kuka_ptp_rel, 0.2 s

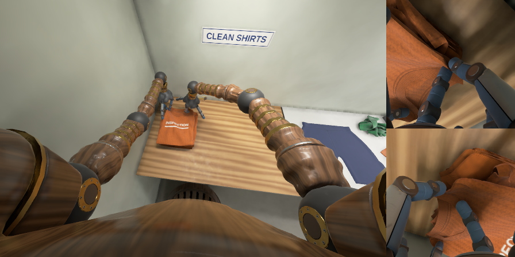R joints 1 69 -105 49 81 -55 -96, 798 94 889, 12 12 -99, -86 51 -5, 30, tips 0 -23 179, 143 0 161, 0 26 179, -139 0 163. L joints 14 45 -25 45 20 -96 -96, 789 285 890, -16 -4 -99, 16 98 -6, 0, tips 0 9 182, 116 0 177, 0 -10 183, -124 0 174. Torso joints 544. Base. Head 5 60. Camera 107 8 1771, 49 4 -87, 9 -100 0

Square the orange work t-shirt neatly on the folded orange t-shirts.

R: PTP_REL {A1 0.12, A2 0.05, A3 0.13, A4 -0.10, A5 0.07, A6 -0.11, A7 -0.29}
R: GRIP(41.9)
R: SET_thumb({thumb_x 0.0, thumb_y 0.3, thumb_z -0.8})
R: SET_middle({middle_x 0.0, middle_y -3.5, middle_z -0.4})
R: SET_ring({ring_x -1.4, ring_y 0.0, ring_z -0.8})
